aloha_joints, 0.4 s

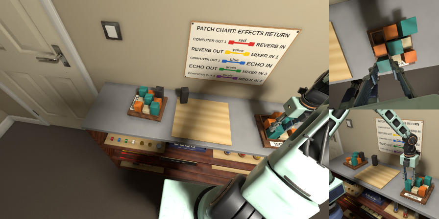R joints 39 40 1 101 -1 39 -41, 425 -311 944, 0 0 -100, 6 -100 0, 39. Torso joints 442. Base. Camera -8 147 1569, 58 10 -81, 16 -99 0
[0.675, 0.691, 0.015, 1.765, -0.022, 0.689, -0.711, 0.28, 0.442, 0.000, 0.000, 0.000]

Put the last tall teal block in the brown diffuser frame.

[0.678, 0.692, 0.017, 1.766, -0.024, 0.686, -0.719, 0.42, 0.442, 0.000, 0.000, 0.000]
